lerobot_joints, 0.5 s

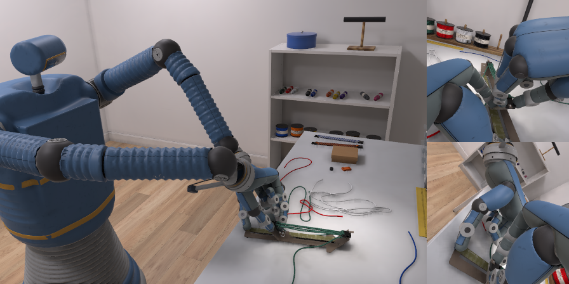R joints 95 11 79 38 -42 -55 -87, 930 -18 66, 38 11 -92, -6 99 9, 4, tips 23 51 197, 30 91 199, 11 72 101, -19 69 90. L joints 120 -3 10 83 -38 25 76, 900 5 27, 22 -70 -68, -97 -23 -7, 47, tips 29 -26 198, 27 -128 199, 11 -72 101, -19 -69 90. Torso joints 56. Camera 1230 -940 729, -42 82 -39, 90 44 -4
{"right_j1.pos": 95.1, "right_j2.pos": 10.7, "right_j3.pos": 78.9, "right_j4.pos": 37.6, "right_j5.pos": -42.1, "right_j6.pos": -55.2, "right_j7.pos": -86.5, "right_grip.pos": 3, "right_thumb_x.pos": 23.3, "right_thumb_y.pos": 51.1, "right_thumb_z.pos": 197.1, "right_index_x.pos": 29.8, "right_index_y.pos": 90.7, "right_index_z.pos": 199.4, "right_middle_x.pos": 11.0, "right_middle_y.pos": 72.3, "right_middle_z.pos": 101.0, "right_ring_x.pos": -18.6, "right_ring_y.pos": 68.5, "right_ring_z.pos": 90.2, "left_j1.pos": 120.3, "left_j2.pos": -2.9, "left_j3.pos": 9.9, "left_j4.pos": 83.3, "left_j5.pos": -38.4, "left_j6.pos": 24.7, "left_j7.pos": 75.9, "left_grip.pos": 31, "left_thumb_x.pos": 29.5, "left_thumb_y.pos": -26.3, "left_thumb_z.pos": 198.2, "left_index_x.pos": 26.9, "left_index_y.pos": -127.7, "left_index_z.pos": 199.3, "left_middle_x.pos": 10.7, "left_middle_y.pos": -71.8, "left_middle_z.pos": 101.2, "left_ring_x.pos": -18.6, "left_ring_y.pos": -69.1, "left_ring_z.pos": 89.7, "t1.pos": 56.5}

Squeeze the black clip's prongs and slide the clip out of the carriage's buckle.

{"right_j1.pos": 95.5, "right_j2.pos": 9.7, "right_j3.pos": 77.0, "right_j4.pos": 35.9, "right_j5.pos": -43.3, "right_j6.pos": -57.0, "right_j7.pos": -86.9, "right_grip.pos": 0, "right_thumb_x.pos": 30.0, "right_thumb_y.pos": 76.4, "right_thumb_z.pos": 190.0, "right_index_x.pos": 33.9, "right_index_y.pos": 68.2, "right_index_z.pos": 190.7, "right_middle_x.pos": 10.9, "right_middle_y.pos": 72.4, "right_middle_z.pos": 101.0, "right_ring_x.pos": -18.5, "right_ring_y.pos": 67.7, "right_ring_z.pos": 90.5, "left_j1.pos": 120.2, "left_j2.pos": -3.4, "left_j3.pos": 9.7, "left_j4.pos": 83.5, "left_j5.pos": -37.9, "left_j6.pos": 24.4, "left_j7.pos": 75.8, "left_grip.pos": 19, "left_thumb_x.pos": 27.9, "left_thumb_y.pos": -34.3, "left_thumb_z.pos": 197.0, "left_index_x.pos": 27.4, "left_index_y.pos": -116.6, "left_index_z.pos": 198.4, "left_middle_x.pos": 10.7, "left_middle_y.pos": -71.9, "left_middle_z.pos": 101.5, "left_ring_x.pos": -18.6, "left_ring_y.pos": -69.1, "left_ring_z.pos": 89.6, "t1.pos": 55.9}
